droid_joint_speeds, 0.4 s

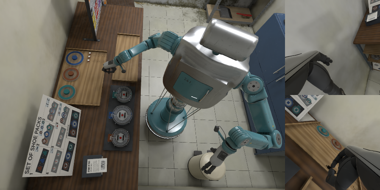R joints -37 23 41 126 11 -71 47, 218 -563 83, 4 -7 -100, 50 -86 8, 0, tips 17 36 106, 19 55 108, 7 45 63. L joints 49 53 -35 129 47 -97 51, 445 251 270, 0 0 -100, -100 0 0, 96, tips 15 12 123, 21 -106 124, 4 -106 125. Torso joints 409. Base. Camera 724 -82 1176, -40 -14 -90, -52 85 9

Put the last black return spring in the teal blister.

[0.43, -0.19, -0.82, 0.29, -0.75, -0.55, 0.30, 1.00, 0.000, 0.000, 0.000, 0.000, 0.000, 0.000, 0.000, 0.000, 0.000, 0.00, 0.00, 0.00, 0.00, 0.00, 0.00, 0.00, 0.00, 0.000, 0.000, 0.000, 0.000, 0.000, 0.000, 0.000, 0.000, 0.000, -0.001, 0.000, 0.000, 0.000]
